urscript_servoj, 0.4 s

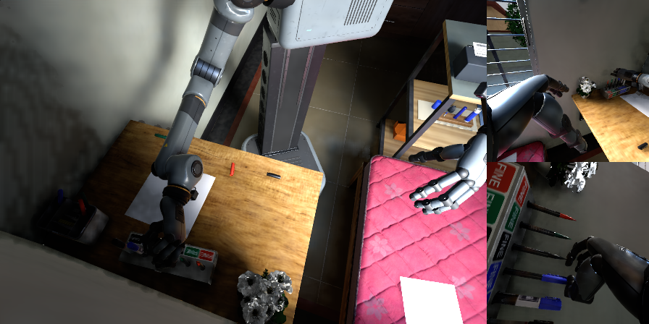R joints -14 21 23 92 -133 1 90, 532 -551 151, 48 -84 -27, 87 41 26, 5, tips 11 32 106, 25 63 109, 6 44 74, -13 40 66. L joints 60 74 -80 106 -34 21 151, 520 48 266, -20 -60 -77, -83 52 -19, 96, tips 17 13 122, 29 -106 123, 6 -107 125, -18 -107 121. Torso joints 682. Base. Camera 686 -356 754, -50 10 -86, 21 98 -1
servoj([-0.2449, 0.3618, 0.4059, 1.5990, -2.3294, 0.0157, 1.5688]) # right
rq_move(241) # right
set_thumb([0.011, 0.032, 0.106]) # right
set_index([0.025, 0.063, 0.109]) # right
set_middle([0.006, 0.044, 0.074]) # right
set_ring([-0.013, 0.040, 0.066]) # right
servoj([1.0501, 1.2993, -1.3949, 1.8471, -0.5872, 0.3614, 2.6380]) # left
rq_move(0) # left
set_thumb([0.017, 0.013, 0.122]) # left
set_index([0.029, -0.106, 0.123]) # left
set_middle([0.006, -0.107, 0.125]) # left
set_ring([-0.018, -0.107, 0.121]) # left
set_torso([0.682])
set_base([0.000, 0.000, 0.0000])

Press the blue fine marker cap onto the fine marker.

servoj([-0.2449, 0.3843, 0.3827, 1.5639, -2.3193, -0.0080, 1.5882]) # right
rq_move(229) # right
set_thumb([0.024, 0.027, 0.109]) # right
set_ring([-0.013, 0.040, 0.067]) # right
servoj([1.0651, 1.2897, -1.4055, 1.8378, -0.5924, 0.3618, 2.6505]) # left
set_torso([0.681])
set_base([0.000, 0.000, -0.0002])
